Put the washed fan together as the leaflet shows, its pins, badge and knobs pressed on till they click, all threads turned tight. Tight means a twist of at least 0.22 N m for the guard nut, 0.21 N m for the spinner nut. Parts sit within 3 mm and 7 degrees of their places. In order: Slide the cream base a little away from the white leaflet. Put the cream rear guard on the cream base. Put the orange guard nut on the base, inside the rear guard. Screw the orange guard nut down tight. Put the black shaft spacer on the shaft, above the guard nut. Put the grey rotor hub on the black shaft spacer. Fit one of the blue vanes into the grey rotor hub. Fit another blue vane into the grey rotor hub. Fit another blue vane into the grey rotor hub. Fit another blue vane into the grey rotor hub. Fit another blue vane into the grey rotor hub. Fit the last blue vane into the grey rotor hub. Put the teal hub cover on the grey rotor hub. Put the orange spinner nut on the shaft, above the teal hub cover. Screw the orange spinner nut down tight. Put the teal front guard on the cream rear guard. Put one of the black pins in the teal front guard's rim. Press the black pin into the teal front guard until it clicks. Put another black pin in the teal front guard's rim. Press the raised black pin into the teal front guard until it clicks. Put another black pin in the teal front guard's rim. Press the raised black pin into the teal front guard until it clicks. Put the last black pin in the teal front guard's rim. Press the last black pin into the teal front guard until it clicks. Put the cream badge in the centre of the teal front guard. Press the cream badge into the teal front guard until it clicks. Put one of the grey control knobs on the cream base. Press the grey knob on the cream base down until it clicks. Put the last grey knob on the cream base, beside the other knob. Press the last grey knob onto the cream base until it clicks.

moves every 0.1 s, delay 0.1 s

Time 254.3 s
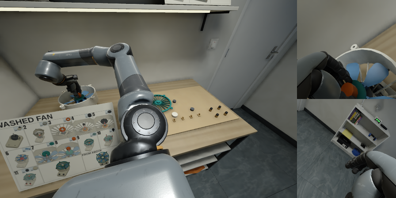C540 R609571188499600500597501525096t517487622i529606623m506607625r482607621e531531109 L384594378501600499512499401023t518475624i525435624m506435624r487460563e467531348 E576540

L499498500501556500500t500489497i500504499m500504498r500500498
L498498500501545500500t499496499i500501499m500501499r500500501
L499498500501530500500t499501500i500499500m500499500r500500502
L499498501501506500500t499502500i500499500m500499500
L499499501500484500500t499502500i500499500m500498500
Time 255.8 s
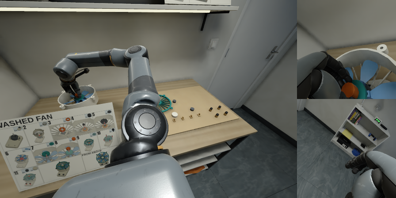C540 R609571188499600500597501525096t517487622i529606623m506607625r482607621e531531108 L384594378500600501584500446026t516477624i525434625m506434625r487460566e487534354 E576540

L500501501500537499500t501490498i500503499m500502499r500500499
L500500501501551499500t501485497i500505499m500504498r500500497
L500499500501557500500t500488497i500504499
L499499500501558500500t500487497i500505499m500505498r500500497
L499499501502558500500t500486496i500506498r500500497
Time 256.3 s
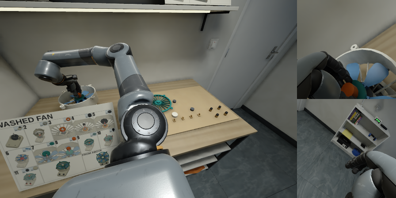C540 R609571188499600500597501525096t517487622i529606623m506607625r482607621e531531109 L384594379500600499512499401024t517475624i525434625m506435624r487460563e467531348 E576540

L499499500502556499500t500489497i500505498m500504498r500500498
L499499500501545499500t500496500i500501500m500501500r500500501
L499499500501529500500t500501500i500499500m500499500
L499499500500506500500t499502500i500499500m500498500
L500499500500484500500t499502500i500498500m500497500
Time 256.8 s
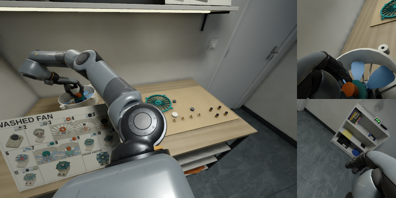C540 R609571188499600500597501525096t517487622i529606623m506607625r482607621e531531108 L384594379501600500450500413027t518477624i525432625m506434624r487460563e449534337 E576540

L501499501499463500500t500502500i500498500m500497500
L501499501499450500500t500503500i500497500m500496500
L501500500499444500500t500502500i500497500m500496500r500500501
L500500500499442500500
L500500500499442500500t500499500r500500502e554506520
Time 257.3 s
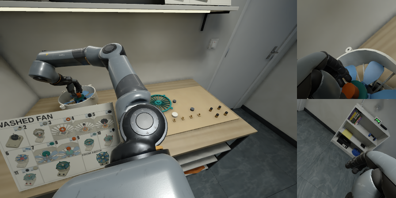C540 R609571188499600500597501525096t517487622i529606623m506607625r482607621e531531108 L384594379501600500536500407035t517480624i526429625m506429624r487460564e473531350 E576540

L500500500499445501500t500495500i500503500m500503500r500500503
L500501500499456501500t500493500i500505500m500505500
L500501501499469501500i500505500m500505500
L499500501499484501500t500500499i500505500m500505500
Li500501500m500505500
